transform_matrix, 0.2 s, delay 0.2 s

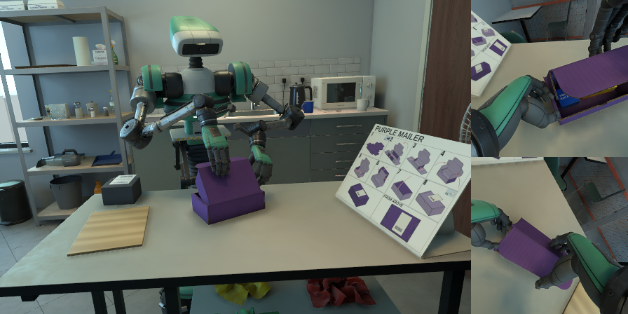R 495 -14 161, -23 -7 -97, 94 24 -24, 87, tips 15 -1 126, 21 99 126, 4 101 126, -12 97 121, -28 97 106. L 467 109 77, 8 -44 -90, -97 -25 4, 28, tips 18 -24 124, 22 -66 124, 4 -69 125, -12 -70 121, -27 -72 109. Base. Camera 1509 -209 456, -94 24 -25, 26 97 -5
right matrix: -0.250 0.940 -0.234 0.495 0.968 0.241 -0.067 -0.014 -0.006 -0.243 -0.970 0.161; gripper: 0.087; thumb: 0.015 -0.001 0.126; index: 0.021 0.099 0.126; middle: 0.004 0.101 0.126; ring: -0.012 0.097 0.121; little: -0.028 0.097 0.106
left matrix: 0.245 -0.966 0.080 0.467 -0.863 -0.255 -0.435 0.109 0.441 0.037 -0.897 0.077; gripper: 0.028; thumb: 0.018 -0.024 0.124; index: 0.022 -0.066 0.124; middle: 0.004 -0.069 0.125; ring: -0.012 -0.070 0.121; little: -0.027 -0.072 0.109
base: 0.000 0.000 0.000

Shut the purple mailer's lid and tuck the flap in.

right matrix: -0.251 0.895 -0.368 0.507 0.968 0.232 -0.095 -0.012 0.000 -0.380 -0.925 0.164; gripper: 0.082; thumb: 0.015 0.000 0.127; index: 0.021 0.095 0.126; middle: 0.004 0.100 0.126; ring: -0.012 0.096 0.121; little: -0.028 0.096 0.107
left matrix: 0.256 -0.964 0.072 0.466 -0.867 -0.262 -0.423 0.109 0.427 0.046 -0.903 0.061; thumb: 0.015 -0.026 0.124; index: 0.021 -0.068 0.125
